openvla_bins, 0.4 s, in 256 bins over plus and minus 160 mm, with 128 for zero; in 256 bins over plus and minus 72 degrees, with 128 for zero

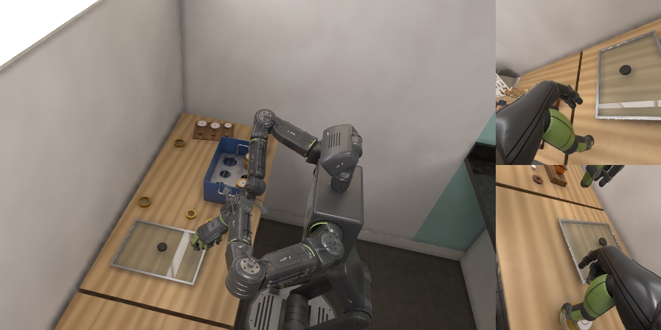R -70 263 1543, -9 72 69, -86 30 -42, 46, tips 15 6 123, 15 90 124, 6 44 74, -10 40 66, -22 39 59. L -144 285 1359, -8 73 68, 95 -15 28, 58, tips 15 -10 125, 24 -83 126, 6 -84 125, -10 -40 66, -21 -39 60. Base. Camera 1348, 9 -73 -68

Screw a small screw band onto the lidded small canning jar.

112 115 143 131 102 103 127 128 127 128 128 128 128 128 128 128 128 128 128 128 128 128 128 128 128 128 128 128 154 128 128 128 128 128 128 128 128 128 128 128 128 128 128 128 128 128 128
